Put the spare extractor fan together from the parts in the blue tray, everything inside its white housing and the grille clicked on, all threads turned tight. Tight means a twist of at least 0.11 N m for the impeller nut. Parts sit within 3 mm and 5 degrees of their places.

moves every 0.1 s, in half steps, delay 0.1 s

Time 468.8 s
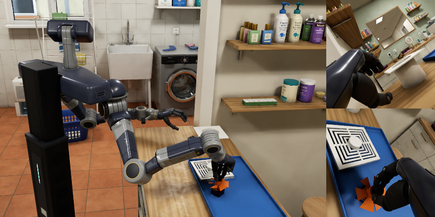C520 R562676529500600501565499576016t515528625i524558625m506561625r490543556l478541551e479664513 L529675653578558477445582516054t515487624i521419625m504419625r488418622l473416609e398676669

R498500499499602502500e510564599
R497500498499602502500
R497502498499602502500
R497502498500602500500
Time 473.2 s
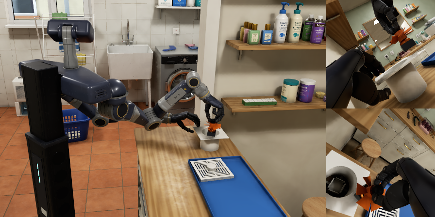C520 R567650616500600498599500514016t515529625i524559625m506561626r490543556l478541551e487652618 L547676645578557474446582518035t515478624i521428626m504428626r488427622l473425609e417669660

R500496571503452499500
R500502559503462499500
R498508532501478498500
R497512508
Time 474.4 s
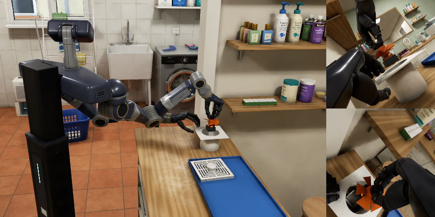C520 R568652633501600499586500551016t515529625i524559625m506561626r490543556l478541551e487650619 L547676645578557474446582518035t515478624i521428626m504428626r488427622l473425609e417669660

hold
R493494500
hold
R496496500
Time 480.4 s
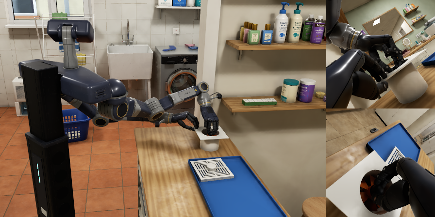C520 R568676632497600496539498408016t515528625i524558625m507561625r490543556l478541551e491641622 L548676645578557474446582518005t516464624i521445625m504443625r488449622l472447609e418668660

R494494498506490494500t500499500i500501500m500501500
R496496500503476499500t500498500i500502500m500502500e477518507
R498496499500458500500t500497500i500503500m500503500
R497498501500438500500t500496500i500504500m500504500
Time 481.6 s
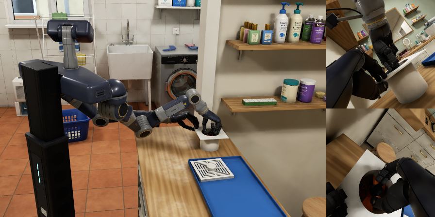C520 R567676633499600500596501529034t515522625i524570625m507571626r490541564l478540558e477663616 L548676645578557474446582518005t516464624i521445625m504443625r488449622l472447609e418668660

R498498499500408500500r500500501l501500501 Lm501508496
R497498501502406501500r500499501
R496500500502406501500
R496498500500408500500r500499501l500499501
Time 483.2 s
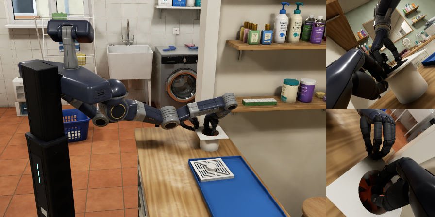C520 R567676633499600499457500590022t515526625i524563625m507563626r490540566l479539560e510643601 L548676645578557475446582518005t516464624i521445625m505443625r488449622l472447609e418668660

R497496501501496498500i500495500
Rt500503500i500499500m500499500
R498498499500504500500t500511498i499497498m499495499r500500499l500501499
R498500499500518500500t501516496i499494497m499493497r500500497l501500497
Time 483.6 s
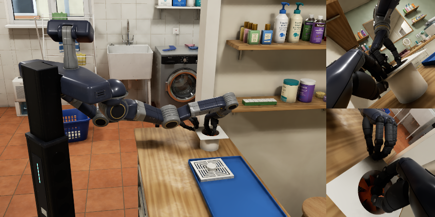C520 R567676633500600500453500588021t515525624i524560626m507562625r490540566l479539560e511642600 L548676645578557475446582518005t516464624i521445625m505443625r488449622l472447609e418668660

R497500501500534500500t501513497i499494498m499494498
R497498501500558500500t501513496i499494498m500493497r500500497l501501497
R497498501500580500500r500500497l501501497
R498500499498594499500t501514496i499493498m500492497e431552537
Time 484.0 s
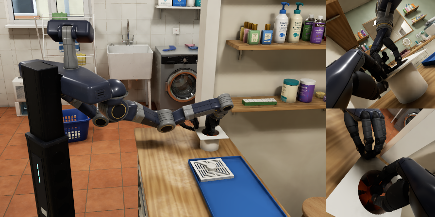C520 R567676633499600500487500599018t515528624i524560625m506561625r490540562l479539556e505648603 L548676645578557475446582518005t516464624i521445625m505443625r488449622l472447609e418668660

R498498499498600499500t502516496r500500497l500500498
R498498499498602499500t502518495i498492497m499491496r500500497l500500498
R498498499500604500500t502519495l500500498e427534529
R498498499500604500500r500501498l500501498
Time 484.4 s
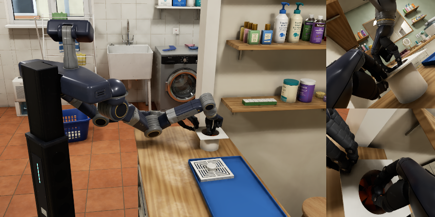C520 R567676633500600500560500580017t515528624i524559625m506561625r490540559l479540553e489660611 L548676645578557474446582518005t516464624i521445625m505443625r488449622l472447609e418668660

R497498498497604501500r500501498
R497498498497604501500
R498500499498604499500
R498500499497604501500t502518495i499491497r499501499l500501499
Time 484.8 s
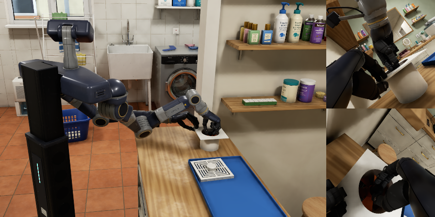C520 R567676632499600501597501523017t515528624i523560625m506561625r490541557l479541552e477663616 L548676645578557474446582518005t516464624i521445625m505443625r488449622l472447609e418668660

R496500500497602501500
R496498500497600501500
R497498498497594501500r500502499
R498498499498576499500
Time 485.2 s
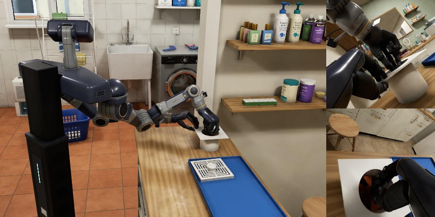C520 R567676632499600500585501447017t515528624i524560625m506561625r490542556l478542551e477657621 L548676645578557474446582518005t516464624i521445625m505443625r488449622l472447609e418668660

R498498499498554499500
R497498498500530500500
hold
hold
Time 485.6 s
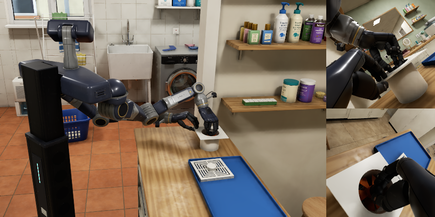C520 R567676632500600499554500416017t515528624i524560625m506561625r490543556l478542551e484648623 L548676645578557474446582518005t516464624i521445625m505443625r488449622l472447609e418668660

Li499507497m500509496
hold
hold
R497500501
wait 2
Rt500513496i499493498m500493497
R496498500t500505499i499498499m500497499
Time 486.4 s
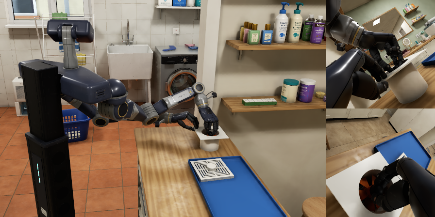C520 R567676632500600500555500416017t515528624i524560625m506561625r490543556l478542551e484648623 L548676645578557474446582518005t516464624i521445625m505443625r488449622l472447609e418668660

R496498500500492500500t500499500i500501500m500501500
R497498501500478500500t500498500i500502500m500502500e485512502
R498498499500456500500t500497500i500503500m500503500
R498500499500438500500t500496500i500504500m500504500
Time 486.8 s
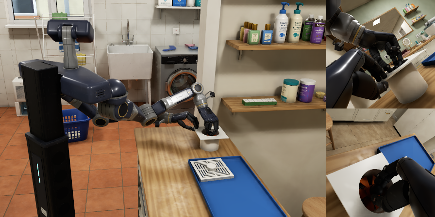C520 R567676632500600500565500424022t516526624i524562625m506563625r490543556l478542551e482650623 L548676645578557474446582518005t516464624i521445625m505443625r488449622l472447609e418668660

R498498499500422500500t500495500i500509500m500508500r500498504l500498504
R497498501500412500500t500498500l500499503
R498498499500408500500i500505500r500498507l501498506
R498498499500408500500r500500504l500500503
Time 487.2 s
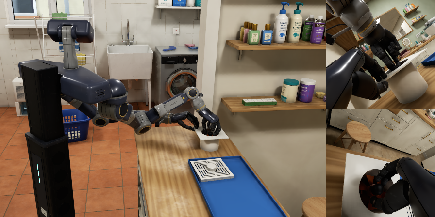C520 R567676632499600500597501475033t515522624i524570625m506570625r490541559l478540554e475659620 L548676645578557474446582518005t516464624i521445625m505443625r488449622l472447609e418668660

R500498500500408500500r500500503l500500503e512510484
R497500501502406501500r500500502l500500502
R497498501502406501500r500500502
R498498499502406501500r500500502
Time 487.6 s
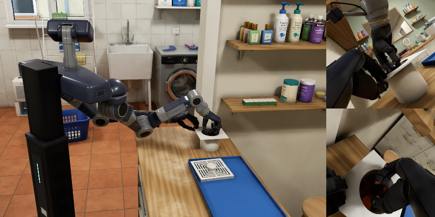C520 R567676633499600499589501545034t516522624i524571625m506571625r490541564l478540558e478663616 L548676645578557474446582518005t516464624i521445625m505443625r488449622l472447609e418668660

R497498501502406501500r500500502l501500501
R496500500502406501500e565468480
R496500500502406501500r500499501
R497498501502408501500l500499501
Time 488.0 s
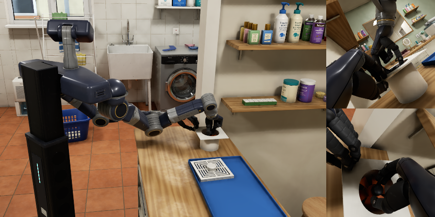C520 R567676633500600499537501593033t516522624i524571625m506571625r490541566l479540559e490658611 L548676645578557475446582518005t516464624i521445625m505443625r488449622l472447609e418668660

R496498500500418500500
R496498500500432500500
R496498500502460501500
hold
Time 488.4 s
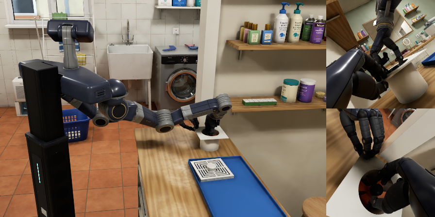C520 R567676633500600499484501599033t516522624i524571625m506570625r490540566l479539560e504649604 L548676645578557475446582518005t516464624i521445625m505443625r488449622l472447609e418668660

hold
hold
R498498499498474499500t499505500i500495500m500496501
R498496499498448499500
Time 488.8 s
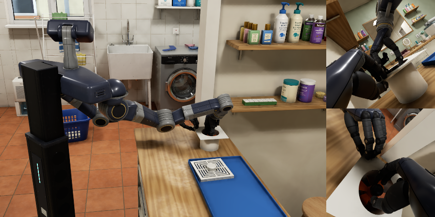C520 R567676633500600500476500597033t516523624i524571625m506570625r490540566l479539560e505648604 L548676645578557475446582518005t516464624i521445625m505443625r488449622l472447609e418668660

R498496499501450498500t500505500i500495500m500495500
R496498500501460498500t500505500i500495500m500494500
R496498500500474500500t500499500i500495500m500494500
R496498500500484500500t500499500i500495500m500495500
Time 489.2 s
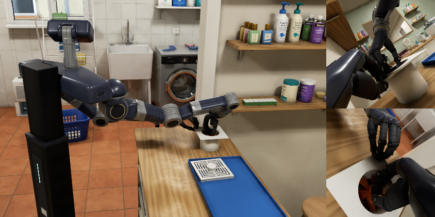C520 R567676633500600500444501583022t515527625i524564625m506564626r490540566l479539560e512640599 L548676645578557475446582518005t516464624i521445625m505443625r488449622l472447609e418668660

R496498500500490500500i500495500m500499500 Lt500485495i500506498m500510495
R497498501500494500500i500495500m500501499
Rt499502500i499498500m500499500
R497498498500504500500t500509498i499497499m500495498r500500499l500500499
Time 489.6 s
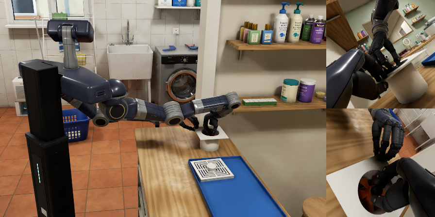C520 R567676633500600500438500578021t516525625i524560626m506562625r490540566l479539560e514636598 L548676645578557474446582518005t516464624i521445625m504443625r488449622l472447609e418668660

R497498498500520500500t500515497i498495498m500493498r500500497l501500497
R497500501500536500500t501516496i499493497m500493497
R497500501500560500500m500492497r500500497l501501497e459550531
R497500501500580500500r500500497l501501497
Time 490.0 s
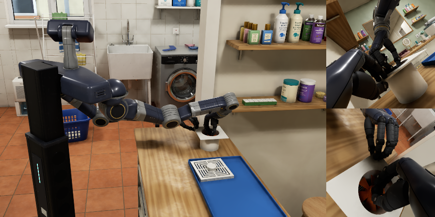C520 R567676633500600500456500590018t515528625i524559625m506561625r490540563l479539557e511641600 L548676645578557474446582518005t516464624i522445625m504443625r488449622l472447609e418668660

R497500501498594499500t502515496i499493498m499491497
R500498500498602499500t502517495i498492497m499490496r500500497l500500498
R498498499500604500500t502519494r500500497l500500498e424548537
R498500499500604500500t502520494i498491497m500490496l500500498
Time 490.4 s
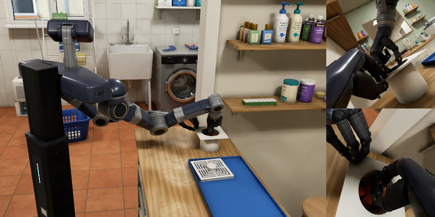C520 R567676633500600500518500598017t515528625i524559625m506560625r490540561l479540555e497655608 L548676645578557474446582518005t516464624i522445625m504443625r488449622l472447609e418668660

R498500499498606499500r500501498l500501498
R498500499498606499500r500501498
R498500499498604499500e443510525
R497500498498604499500
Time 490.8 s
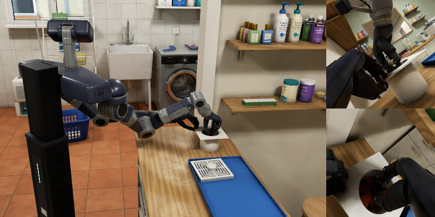C520 R567676633500600500584500554017t515528624i524559625m507561626r490540558l479540552e481663614 L548676645578557474446582518005t516464624i522445625m504443625r488449622l472447609e418668660

R497500498499604502500m499489495r499501499l500501499
R498500499499606502500
R497500501497606501500
R496500500497604501500r500502499
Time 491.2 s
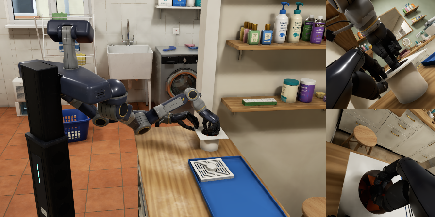C520 R567676632500600501594501467017t515528624i524559625m506560625r490541557l478541551e474660619 L548676645578557474446582518005t516464624i522445625m504443625r488449622l472447609e418668660

R496500500498602499500 Lt502484494
R496500500498594499500
R496498500500576500500
R496498500502556501500
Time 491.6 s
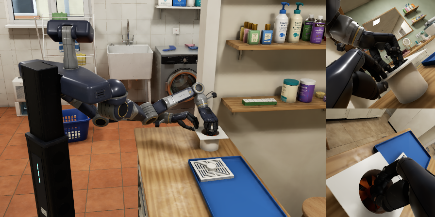C520 R567676632501600499548499412017t515528624i524559625m506560625r490543556l478542551e483648623 L548676645578557475446582518005t516464624i522445625m504443625r488449622l472447609e418668660

R498498499502530501500
R498498499500510500500t502516495i498492497m500491496
Rt501514496i499494498m500492497
hold
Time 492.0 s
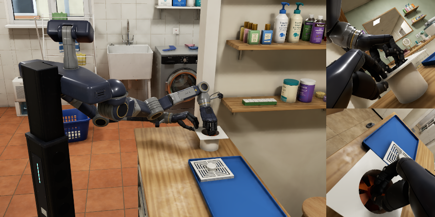C520 R567676632500600499529499404017t516528624i524559625m506560625r490543556l478542551e490640623 L548676645578557475446582518005t516464624i522445625m504443625r488449622l472447609e418668660

Rt501511498i499495499m499494498
Rt500504499i499498499m500498499
Rt500499500i500501500m500501500
R496498500500490500500t500498500i500502500m500502500
R496498500500474500500t500497500i500503500m500503500
R497498501500452500500t500496500i500504500m500504500e461538506
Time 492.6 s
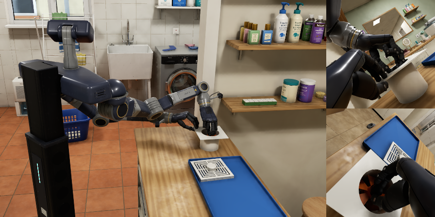C520 R567676632500600500530499405020t516526625i524561626m507562626r490543556l478542551e489641623 L548676645578557474446582518005t516464624i522445625m504443625r488449622l472447609e418668660

R498498499500434500500t500494500i500510500m500508500r500498504l500500503
R498498499500416500500t500498500i500508500r500499504l500499503
R498498499500402500500r500498507l501498506
R498498499500398500500
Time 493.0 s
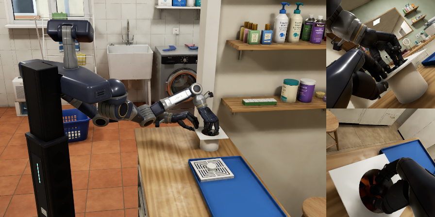C520 R567676632500600500566500425031t516522625i524568626m506568626r490542558l478541552e479653623 L548676645578557474446582518005t516464624i522445625m504443625r488449622l472447609e418668660

R498498499500398500500t499501500r500500504l500500503
R497498501500398500500r500500502l500500502
R498500499500398500500r500500502l500500502e517512485
R500500500500398500500
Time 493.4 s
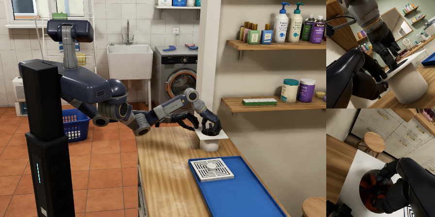C520 R567676632499600500600501504034t515522625i524571626m506571626r490541564l478540558e474662618 L548676645578557474446582518005t516464624i522445625m504443625r488449622l472447609e418668660

R499498502500398500500
R497498501502396501500r500500501l500499501
R496498500502396501500
R496498500502396501500e576458475
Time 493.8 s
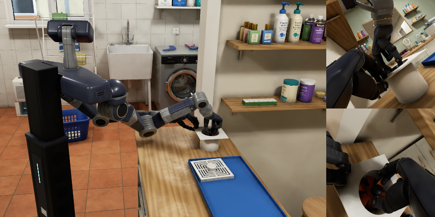C520 R567676633500600499568501574034t515522625i524571626m506571626r490541565l478539559e485661614 L548676645578557474446582518005t516464624i522445625m504443625r488449622l472447609e418668660

R496500500501398503500
R496498500501410503500
R496498500500426500500m500501500
R497498498500456500500
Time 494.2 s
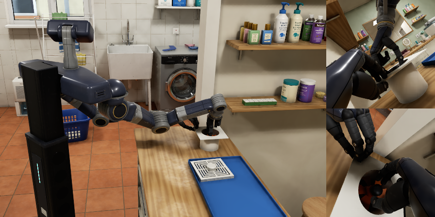C520 R567676633500600499499501600033t515522625i524571626m506570626r490541566l478539560e501651607 L548676645578557474446582518005t516464624i522445625m504443625r488449622l472447609e418668660

hold
Rm500501500
hold
R497498501500496500500t500505500i500495500m500495500
